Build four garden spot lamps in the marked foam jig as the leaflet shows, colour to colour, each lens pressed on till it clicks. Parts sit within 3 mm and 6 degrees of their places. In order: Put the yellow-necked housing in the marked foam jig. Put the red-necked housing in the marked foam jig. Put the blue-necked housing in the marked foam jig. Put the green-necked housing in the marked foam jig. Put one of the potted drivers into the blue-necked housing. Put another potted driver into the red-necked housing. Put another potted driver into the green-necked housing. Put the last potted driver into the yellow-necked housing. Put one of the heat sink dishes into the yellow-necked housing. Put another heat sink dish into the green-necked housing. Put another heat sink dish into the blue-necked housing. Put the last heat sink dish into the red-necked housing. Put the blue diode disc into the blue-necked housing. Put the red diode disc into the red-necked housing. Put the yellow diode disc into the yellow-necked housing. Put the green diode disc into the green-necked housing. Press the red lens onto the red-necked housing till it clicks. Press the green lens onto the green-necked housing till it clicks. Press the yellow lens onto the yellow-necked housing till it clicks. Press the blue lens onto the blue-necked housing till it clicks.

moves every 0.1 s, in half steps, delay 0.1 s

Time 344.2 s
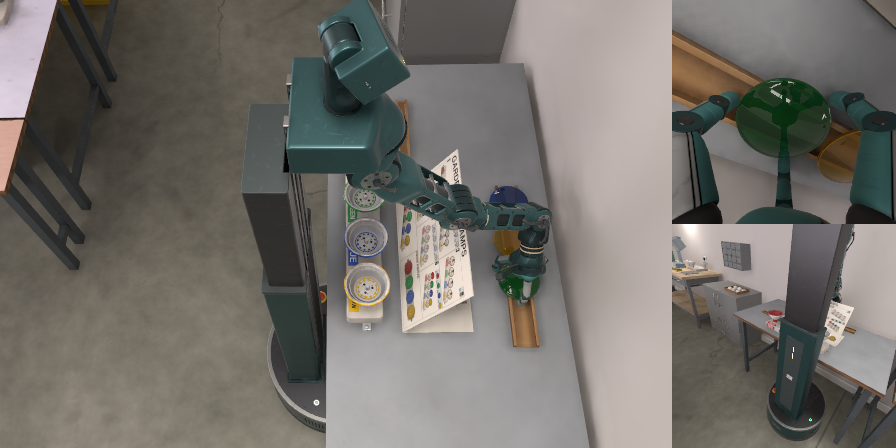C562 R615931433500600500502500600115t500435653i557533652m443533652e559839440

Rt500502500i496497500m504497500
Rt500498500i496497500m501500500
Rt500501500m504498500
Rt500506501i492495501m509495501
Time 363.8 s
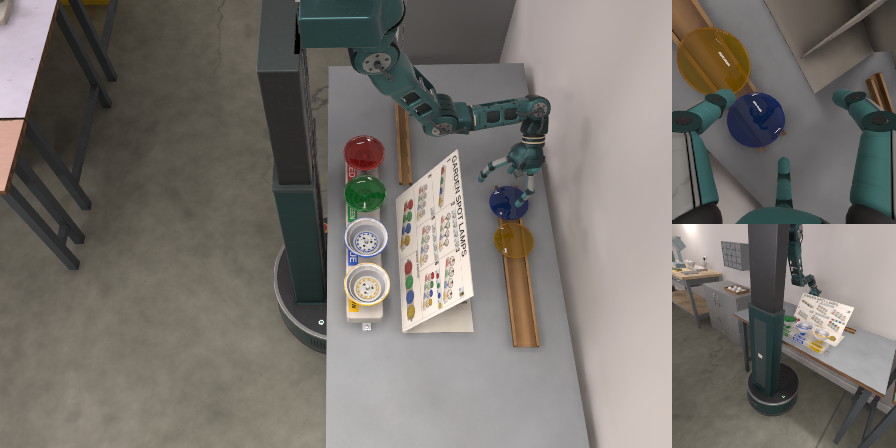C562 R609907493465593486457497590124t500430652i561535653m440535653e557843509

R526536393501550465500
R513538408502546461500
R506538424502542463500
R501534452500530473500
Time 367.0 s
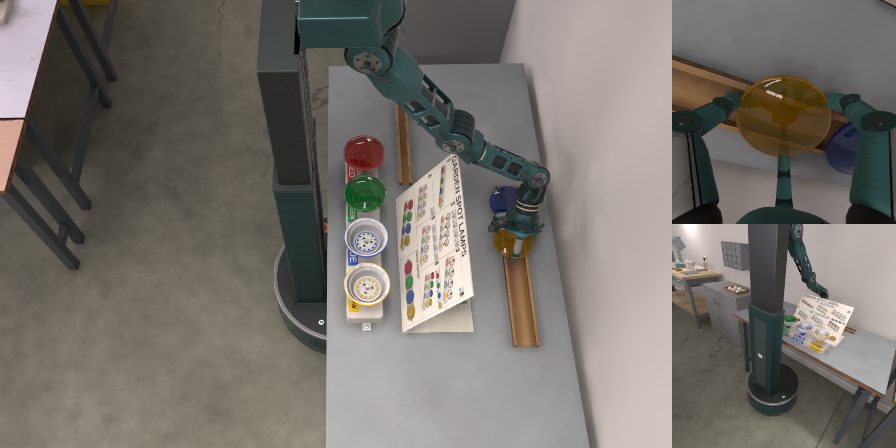C562 R616930464500600500520500598107t500437652i554531652m448530652e564838493

R500466494497500501500
R496442480497502501500
R492420460497506503500
R486408439497508503500
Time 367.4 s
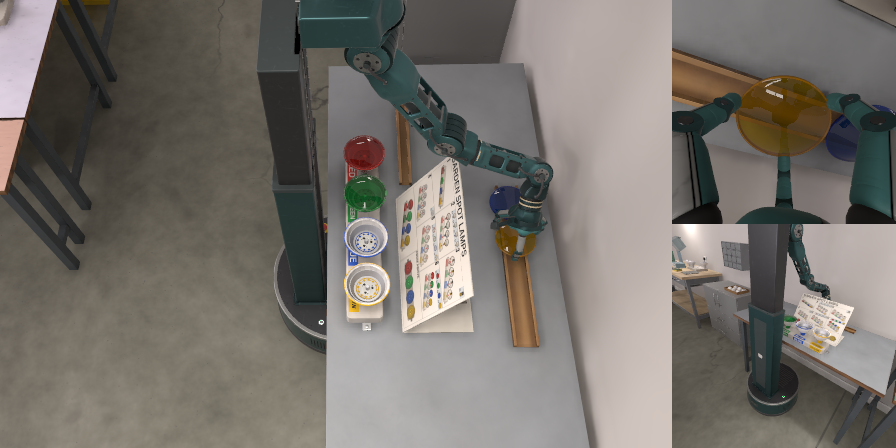C562 R615921461499600498521502598106t500438652i553531652m448530652e559842493

R482404425497508501500
R478404419497506501500
R472406417497506501500
R468406418496506499500
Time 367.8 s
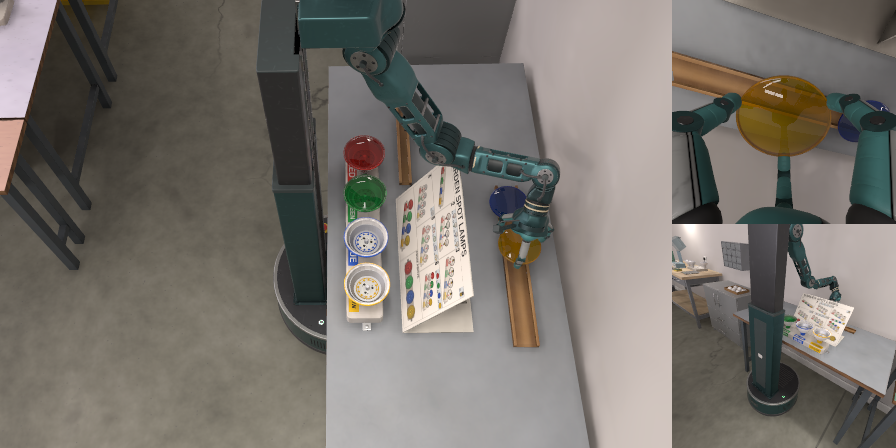C562 R611900444498600497527504596106t500438652i553531652m448530652e555843488

R463408421496506499500
R456408423496506499500
R451408425497504497500
R441410430497504497500
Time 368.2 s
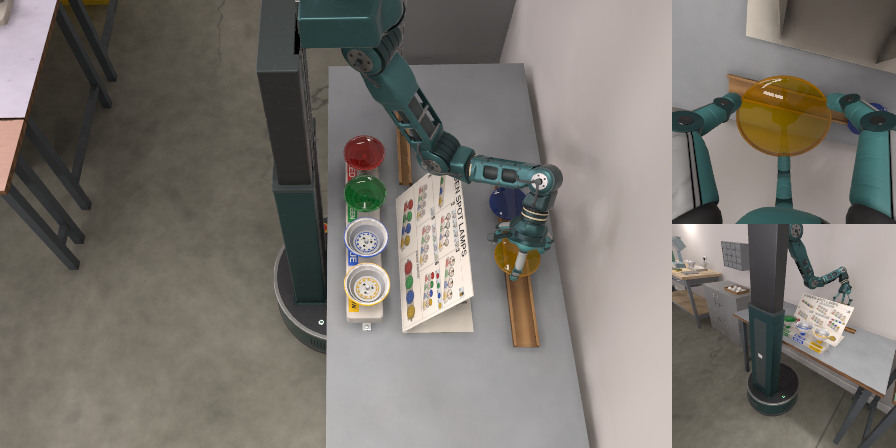C562 R602879427500600494531505595106t500438652i553531652m448530652e553842480

R430412437499504496500
R421420447499502496500
R408426453499502496500
R395440466499504496500
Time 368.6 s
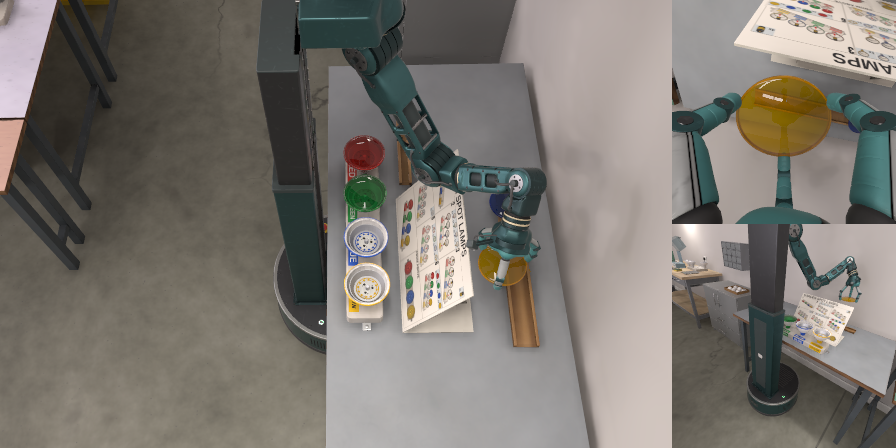C562 R586861414504600493533505594106t500438652i553531652m448530652e549841471

R383460477501504498500
R378484488503506499500
R376508500504510499500
R379530511506514502500
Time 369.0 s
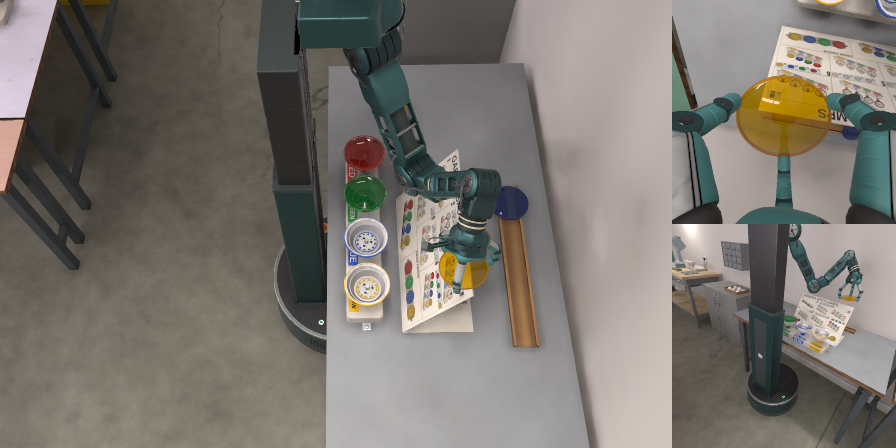C562 R560854409506600494537503593106t500438652i553531652m448530652e539844466

R384546519508516502500
R391560524506516502500
R395570525503514503500
R401576527503514505500
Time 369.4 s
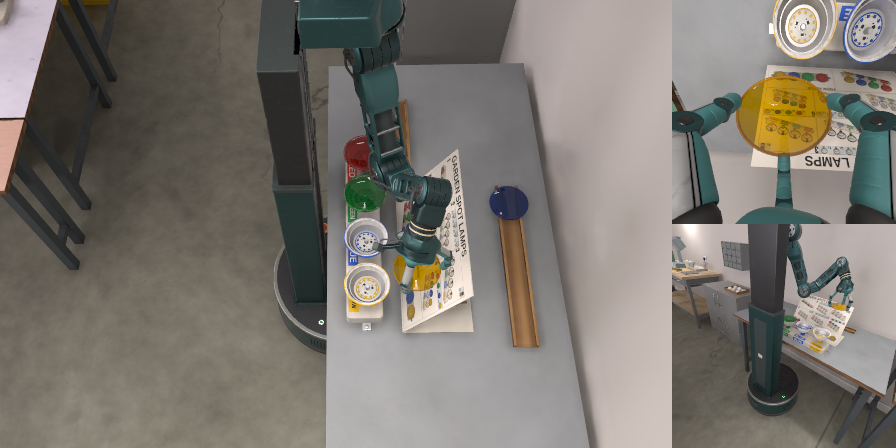C562 R535865414505600498548499588106t500438652i553531652m448530652e524851474

R409582529502516507500
R417586530502516507500
R427590529500514506500i489492501m511492500
R445580522499512504500i489492501m511492500
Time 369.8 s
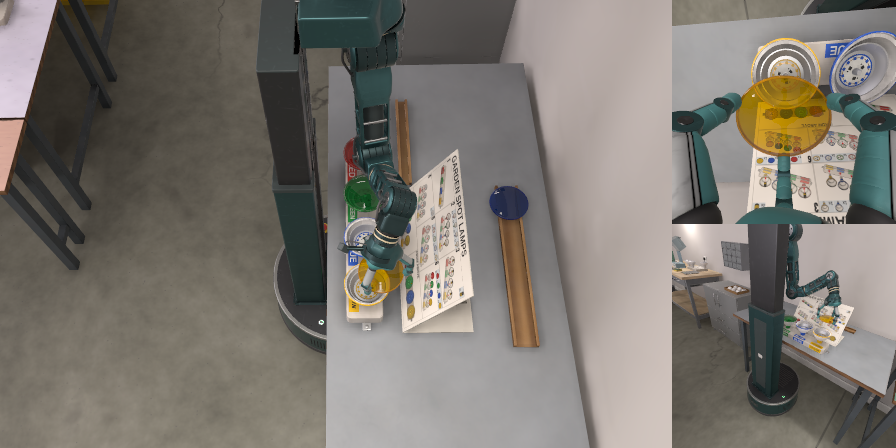C562 R515883420502600500557499582106t500438652i553531652m448530652e514856490

R468562513i489492500m511492500
R485538506499504502500i489492500m511492500
R495516503i489492500m511492500
Ri490492500m511492500
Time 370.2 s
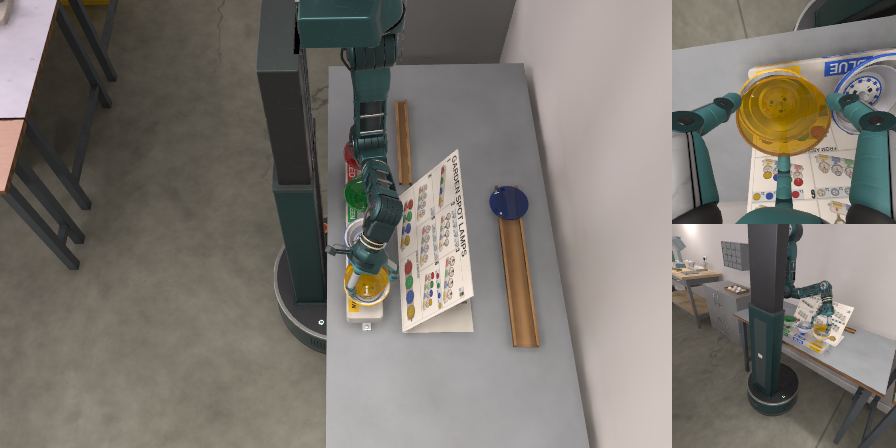C562 R508895423500600499562500579106t500438652i553531653m448530652e512857499

Ri490492500m511492500
Ri490492500m511492500
R501506496502500501500t500506501i492494500m508494500
R504522489503500503500t500505501i495495500m506495500
R504528487t500504500i496496500m505496500
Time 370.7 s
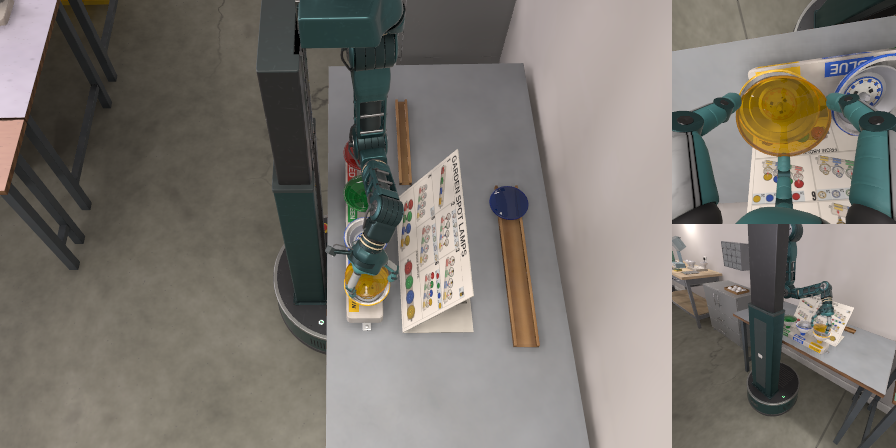C562 R508896422500600500561500579106t500437652i553531653m448530652e512857499

R503524490t500503500i497496500m503496500
R501516498t500502500i497497500m503497500
Ri498497500m502497500
Ri498497500m502497500
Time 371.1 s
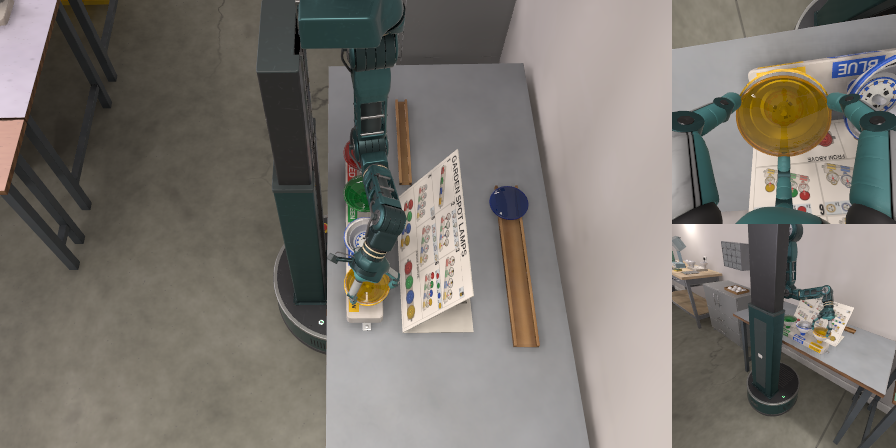C562 R509901420499600501561500579107t500437652i554531653m447530652e512857498

Rt500502500i498497500m502497500
Ri499498500m502497500
R501502498t500501500i499499500m501499500
R499502497t500500501i499500500m500500501
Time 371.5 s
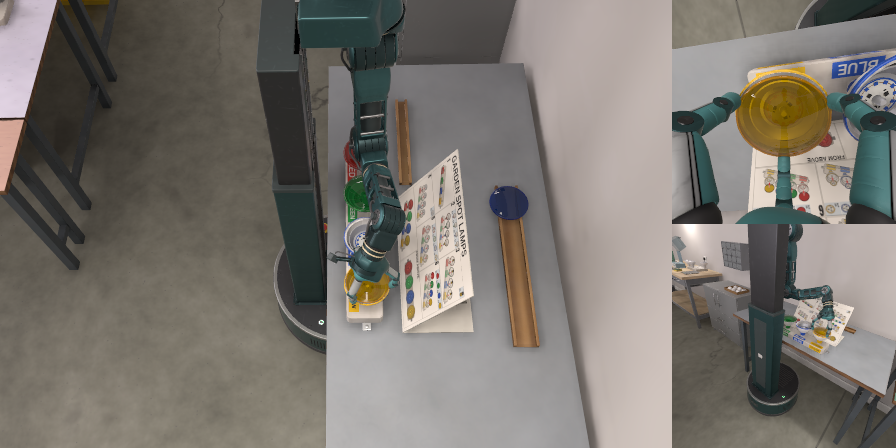C562 R509901421499600501561500579108t500437652i554531652m447531652e512857498

R498502499t500499500i501500500m499500500
Rt500498500i501501500m499501500
R500496500t500497500i502501500m498501500
R500486500t500497500i503502500m497502500
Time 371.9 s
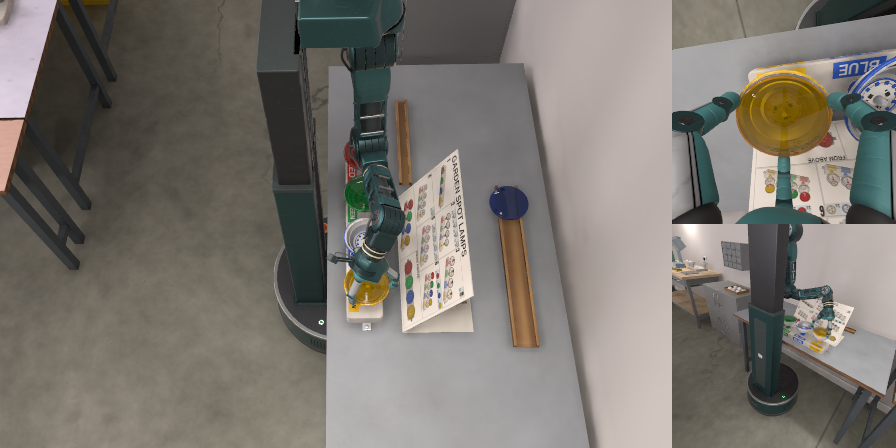C562 R509901420499600501561500579110t500435653i555532652m446531652e512857498

R498482499t500497500i503502500m496503500
Rt500499500
hold
hold
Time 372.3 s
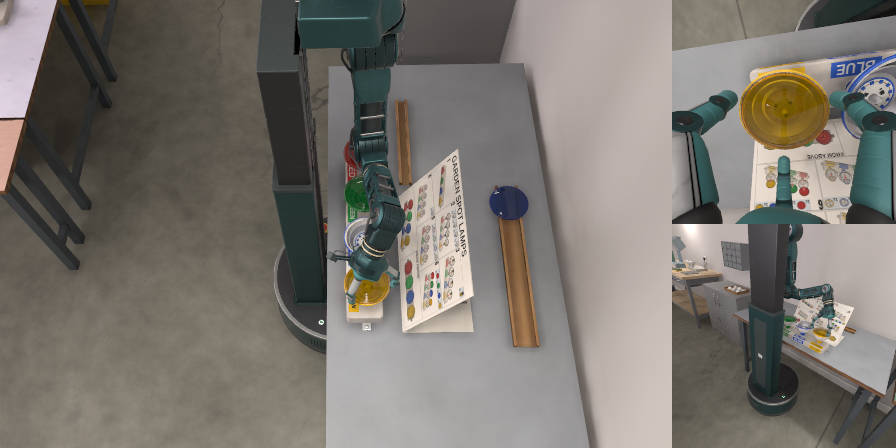C562 R509899420499600501561500579118t500432653i558533652m442533652e512857498

hold
R500500500501500498500t500508500i495497500m505497500
Rt500513500i490494500m510494500
Rt500512500i489494500m511494500
Ri496497500m505497500
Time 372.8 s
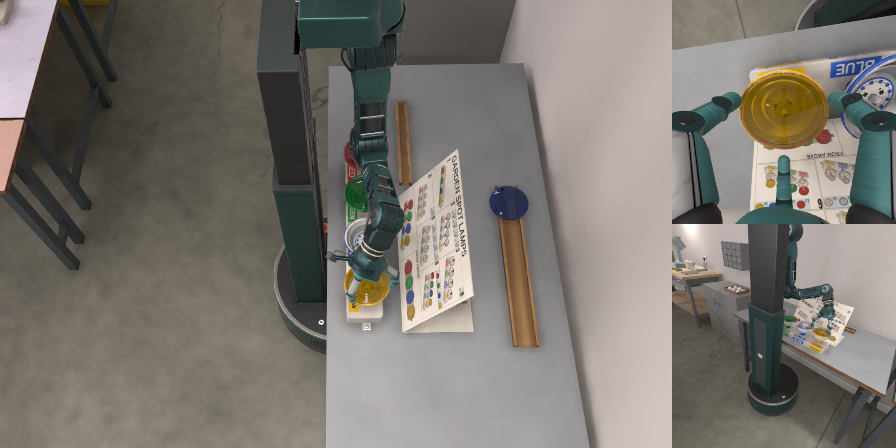C562 R509899420500600501561500579107t500439653i554531652m446531652e512857498

Rt500503500i496497500m505497500
Rt500499500i499500500m501500500
Rt500494500i495497500m505497500
Rt500497500i498499500m502499500
